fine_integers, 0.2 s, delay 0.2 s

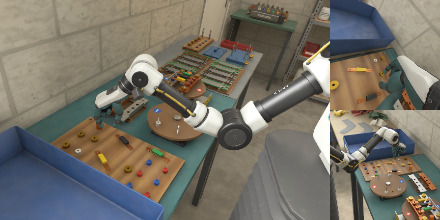R 610 -166 95, -1 0 -100, 97 25 -1, 14, tips 15 26 125, 15 68 126, 7 43 73, -10 40 66, -21 39 60. Base. Camera 401 437 598, 5 -83 -56, -98 -14 12
60994,-16570,9547,-19203,-24781,79,1444,1487,2614,12475,1485,6805,12582,653,4310,7269,-1000,4014,6560,-2117,3924,5972,0,0,0

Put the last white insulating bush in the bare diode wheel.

68035,-11778,6283,-18268,-25533,34,1431,1474,2625,12474,1465,6778,12578,646,4328,7296,-1008,3957,6498,-2157,3917,5913,17,8,2
